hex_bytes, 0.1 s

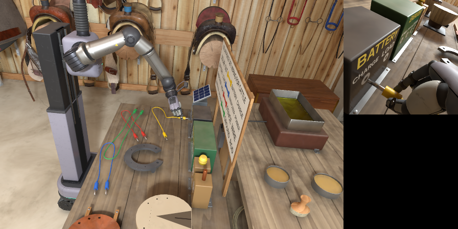R 103 699 1065, 46 89 -4, -8 0 -100, 2, tips 12 31 104, 13 54 105, 5 37 54, -8 35 49. Base. Camera 759, 4 54 84, 100 -7 0

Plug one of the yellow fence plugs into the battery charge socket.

8187FE80F800800800FEA800800800800800800800800800800800800800800800
